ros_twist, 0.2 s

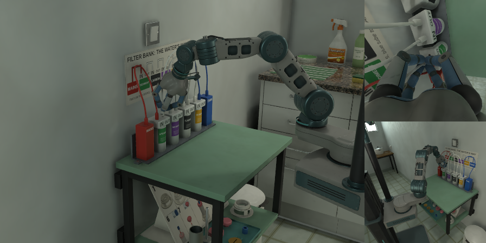R 640 357 186, 50 3 -86, -60 74 -32, 7, tips 0 -14 156, 10 0 155, 0 12 155, -16 0 157. Camera -655 1367 719, 72 -61 -34, -65 -76 1

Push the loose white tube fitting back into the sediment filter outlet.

twist: {linear: {x: 0.014, y: 0.001, z: -0.034}, angular: {x: 0.00, y: 0.00, z: 0.00}}
gripper: {position: 0.000}
thumb: {thumb_x: 0.000, thumb_y: 0.000, thumb_z: 0.000}
index: {index_x: 0.000, index_y: 0.000, index_z: 0.000}
middle: {middle_x: 0.000, middle_y: 0.000, middle_z: 0.000}
ring: {ring_x: 0.000, ring_y: 0.000, ring_z: 0.000}
